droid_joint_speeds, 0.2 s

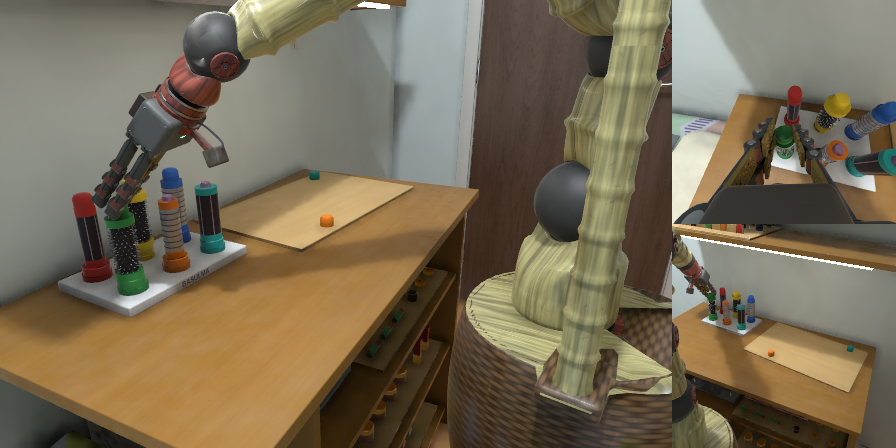R joints -44 -10 47 80 -34 28 48, 576 428 173, 63 24 -74, 37 -93 1, 28. Torso joints 20. Camera -102 790 390, 57 -74 -36, -80 -60 -1

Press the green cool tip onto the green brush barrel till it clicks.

[0.00, -0.03, -0.02, 0.03, 0.04, 0.01, -0.05, 0.66, 0.001]
